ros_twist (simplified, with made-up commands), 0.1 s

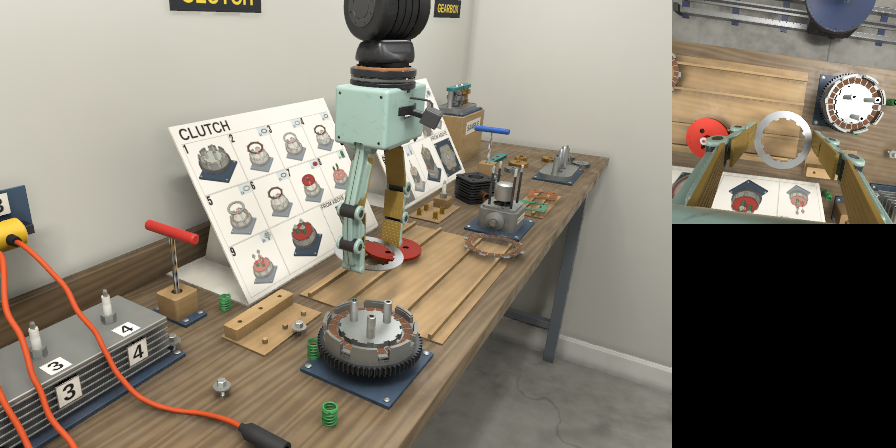R 834 -291 924, 0 0 -100, 1 100 0, 106. Camera 481 374 1250, 50 -79 -36, -84 -54 2

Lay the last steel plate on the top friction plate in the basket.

twist: {linear: {x: -0.111, y: 0.193, z: 0.045}, angular: {x: 0.01, y: 0.19, z: 0.08}}
gripper: {position: 0.095}
